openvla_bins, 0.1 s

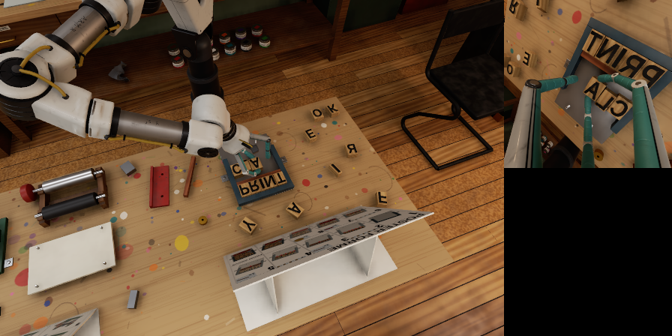R 22 -22 972, 42 36 83, -84 49 22, 46, tips 0 -29 200, 26 14 200, -25 15 199. Base. Camera 839, -3 -54 -84

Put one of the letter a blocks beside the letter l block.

128 128 128 128 128 128 67 128 126 128 130 129 128 126 130 128 128 128 128
